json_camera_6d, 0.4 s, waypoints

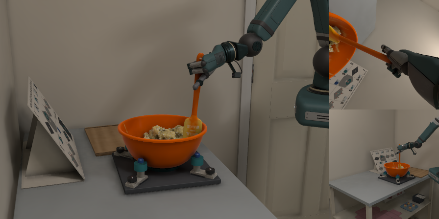R 52 -119 1326, -93 19 30, -25 27 -93, 0, tips 65 96 79, 23 46 56, 5 45 54. Base. Camera 606, 0 -96 -28
{"arm": {"position": [0.052, -0.119, 1.326], "rotation": [0.259, 0.944, 0.206, -0.246, 0.270, -0.931], "gripper": 0.000, "thumb": [0.065, 0.096, 0.079], "index": [0.023, 0.046, 0.056], "middle": [0.005, 0.045, 0.054]}, "base": [0.000, 0.000, 0.000]}

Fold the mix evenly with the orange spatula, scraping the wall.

{"arm": {"position": [0.023, -0.065, 1.353], "rotation": [0.250, 0.943, 0.222, -0.236, 0.282, -0.930], "gripper": 0.000, "thumb": [0.064, 0.096, 0.080], "index": [0.023, 0.048, 0.055], "middle": [0.005, 0.048, 0.052]}, "base": [0.000, 0.000, -0.001]}
